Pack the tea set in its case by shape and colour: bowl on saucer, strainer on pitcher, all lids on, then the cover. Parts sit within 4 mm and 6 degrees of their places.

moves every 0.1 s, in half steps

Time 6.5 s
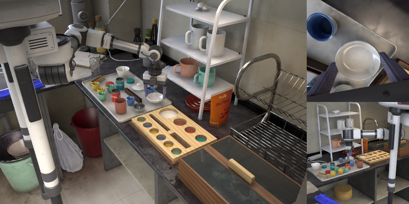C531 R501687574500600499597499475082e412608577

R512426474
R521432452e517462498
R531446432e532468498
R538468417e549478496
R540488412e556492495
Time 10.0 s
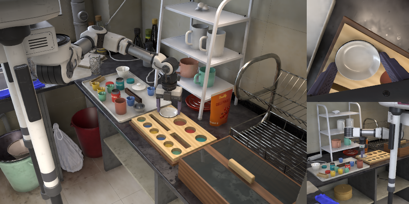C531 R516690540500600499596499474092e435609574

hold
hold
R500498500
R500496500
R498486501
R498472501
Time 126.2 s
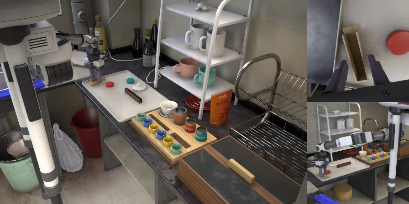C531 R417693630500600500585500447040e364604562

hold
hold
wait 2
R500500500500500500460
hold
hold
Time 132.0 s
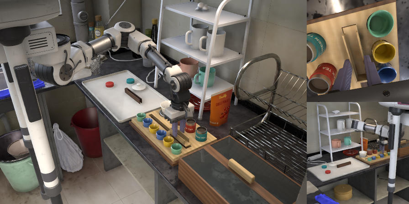C531 R523684490499600500416499446025e468600558

R502506504499500498500
R502508504
R501508502
R500510500
R500510500
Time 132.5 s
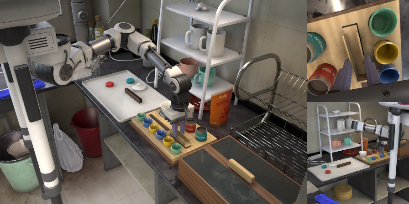C531 R523686491500600499416500446025e468602558

R500510500
R500510500
R500510500
R500508500
R500508500
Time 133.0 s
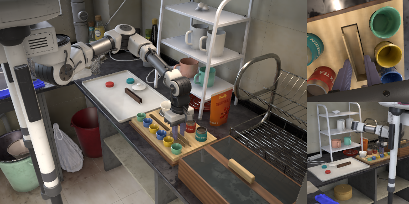C531 R523689491500600499416500446025e468603558

R500510500
R500508500
hold
hold
R500502500500500500510
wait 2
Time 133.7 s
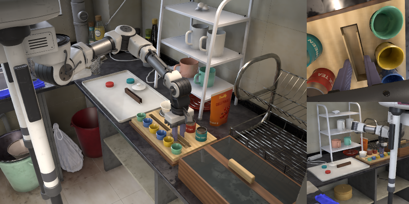C531 R523690491500600499416500446025e468604558

hold
hold
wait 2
R500498500
R500488500
R498470501e495480503
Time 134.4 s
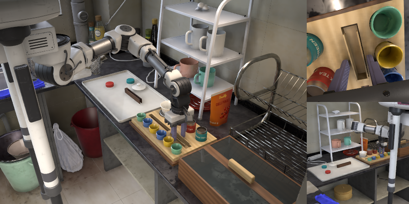C531 R523688491500600499416500446035e468604558

R492446511e486462507
R485424529e467454518
R473422551e441450533
R460438573
R451458586
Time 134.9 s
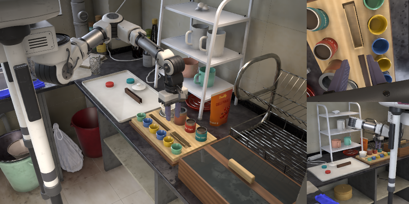C531 R517671504500600499416500446035e456593565

R448474594501498502500e400482542
R447486597e400482533
R447496597e399492529
R445500598e398498523
R446500599e399498516
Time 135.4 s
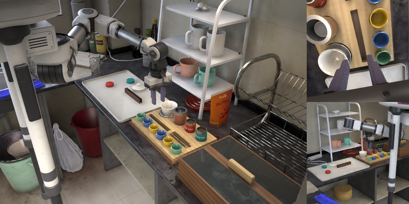C531 R502668530500600499416500445035e428590574

R446500599e404500509
R448500599500498500500e406498503
R447502597e412498498
R445502598e417500494
R446500599e422502491
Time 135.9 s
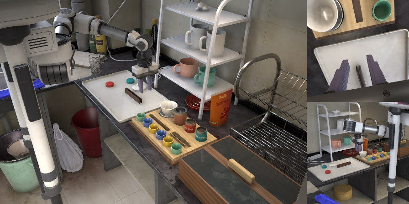C531 R488668556500600499417500444035e403590575

R446500599e430504489
R447504597e441506488
R447510597e447506488
R449522596500498500500e455518490
R451534592e463526493
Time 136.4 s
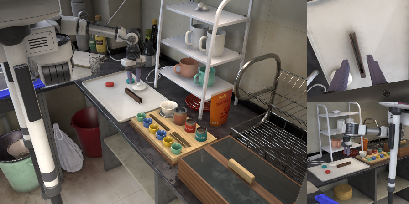C531 R474672583500600499417500444035e387592572

R459550575e479528497
R472564551
R484562528
R494548512
R499530503
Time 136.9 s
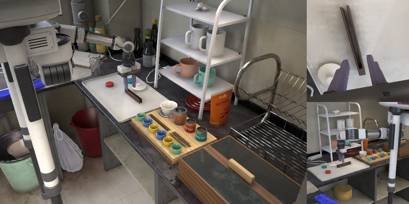C531 R469686593500600499417499444035e384601572

hold
hold
hold
hold
R501514502501498502495
R501526502
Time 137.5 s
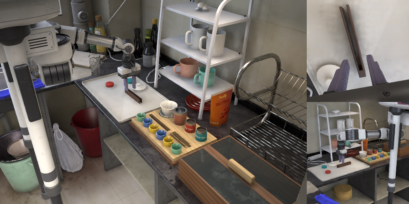C531 R469688593500600499418499443035e384603572

R500528500502500499500
R500520500
R500512500500500500500
hold
hold
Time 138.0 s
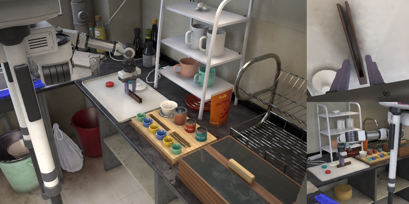C531 R469692593500600500418500443030e385605572

hold
hold
hold
R500500500500500500470
hold
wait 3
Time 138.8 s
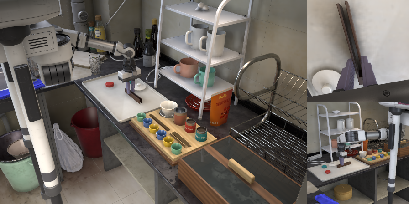C531 R469692593500600500418500443015e385605572

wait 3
R500498500
R500496500
R500486500e497484499
R499470498
R506450486
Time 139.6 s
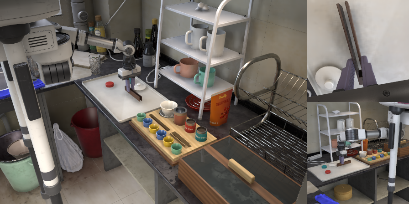C531 R469688592500600500418500443015e384603572

R519432462
R532430438e511458499
R540448416e526464503
R546468407498502501500e537474507
R550482400
